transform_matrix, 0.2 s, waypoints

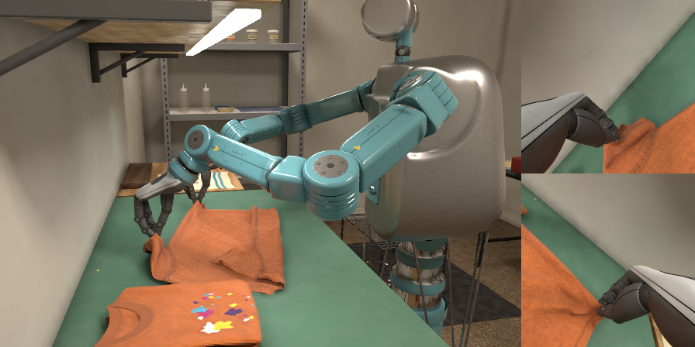R 642 -12 44, 7 1 -100, 98 16 7, 0, tips 15 40 125, 22 50 126, 5 49 126. L 637 326 78, 6 1 -100, -98 -19 -6, 0, tips 17 -41 125, 21 -48 125, 8 -51 127. Base. Camera 300 1142 414, 13 -96 -24, -99 -13 0
right matrix: -0.165 0.984 0.070 0.642 0.986 0.165 0.011 -0.012 -0.001 0.071 -0.997 0.044; gripper: 0.000; thumb: 0.015 0.040 0.125; index: 0.022 0.050 0.126; middle: 0.005 0.049 0.126
left matrix: 0.188 -0.980 0.061 0.637 -0.982 -0.188 0.010 0.326 0.002 -0.062 -0.998 0.078; gripper: 0.000; thumb: 0.017 -0.041 0.125; index: 0.021 -0.048 0.125; middle: 0.008 -0.051 0.127
base: 0.000 0.000 0.000

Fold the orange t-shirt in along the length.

right matrix: -0.174 0.980 0.092 0.638 0.985 0.173 0.020 -0.012 0.004 0.094 -0.996 0.046; thumb: 0.019 0.070 0.110; index: 0.018 0.028 0.115; middle: 0.005 0.038 0.119
left matrix: 0.163 -0.984 0.075 0.624 -0.987 -0.163 0.010 0.325 0.002 -0.075 -0.997 0.084; thumb: 0.019 -0.073 0.109; index: 0.019 -0.030 0.115; middle: 0.005 -0.037 0.120
